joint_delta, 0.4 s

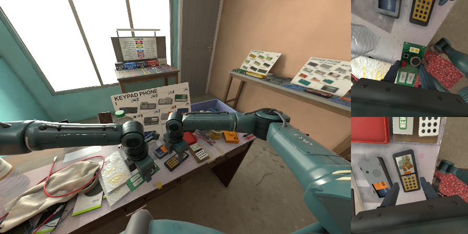R joints 76 31 -91 98 77 -83 -51, 451 -104 50, 0 0 -100, -88 -48 -1, 56. L joints 93 22 -106 109 88 -75 26, 378 37 86, -1 0 -100, -88 -48 1, 49. Torso joints 327. Base. Head -14 36. Camera 114 -21 531, 78 -20 -59, -24 -97 0

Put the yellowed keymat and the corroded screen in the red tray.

R501485495502499502517500 L520547487556503504505495 B500500500
